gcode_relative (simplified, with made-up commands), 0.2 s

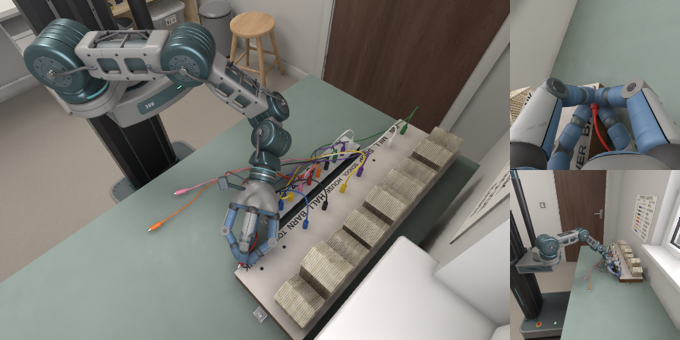R 645 -136 794, 40 -81 -43, -28 35 -90, 6, tips 0 -10 154, 9 0 152, 0 15 156, -16 0 156. Camera 841 -270 1404, -43 41 -80, 74 68 -5

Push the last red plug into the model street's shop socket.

G91 G1 X-1.3 Y-0.1 Z2.3 A0.0 B0.0 C0.0 S0.0
